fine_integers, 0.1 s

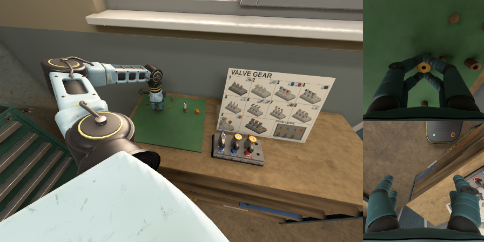R 376 -262 305, 0 0 -100, 0 100 0, 112, tips 19 -66 131, 19 66 131, -19 66 131, -19 -66 131. L 341 562 26, 0 0 -100, 68 73 0, 0, tips 20 3 130, 19 -5 130, -19 -3 129, -19 4 130. Base. Head 51 50. Camera 101 61 565, 40 50 -77, 78 -63 0
37594,-26161,30468,2,-31398,-1,11170,1859,-6585,13116,1857,6569,13122,-1857,6569,13122,-1857,-6569,13122,34082,56176,2574,-11554,-29186,-58,0,1951,343,12968,1857,-479,13025,-1857,-255,12920,-1857,384,12971,0,0,0,8887,8745

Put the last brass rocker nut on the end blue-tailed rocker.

37579,-26171,30471,2,-31399,-23,11170,1859,-6583,13116,1857,6567,13122,-1857,6567,13122,-1857,-6567,13122,34135,55894,3695,-11489,-29209,-48,0,1888,-258,12681,1857,541,12501,-1857,562,12518,-1857,-505,12549,0,-6,-1,8884,8745
